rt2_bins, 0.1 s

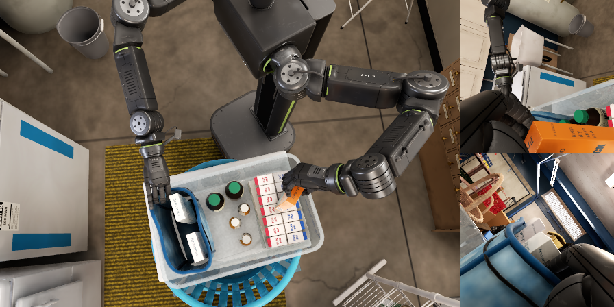R 514 284 1236, 33 50 -80, 11 82 56, 20, tips 16 20 105, 18 52 105, 3 54 104, -12 59 101, -29 100 76. L 217 455 1347, 39 19 -90, -44 90 0, 18, tips 14 -22 104, 18 -53 105, 3 -53 105, -10 -52 102, -23 -48 92. Camera 400 470 2136, -11 -21 -97, -86 50 -1

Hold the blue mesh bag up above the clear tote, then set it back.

0 128 128 128 128 128 128 250 127 130 127 128 127 128 128 126 127 128 127 128 128 128 128 128 128 128 128 128 128 244 128 128 128 128 128 128 128 128 128 128 128 128 128 128 128
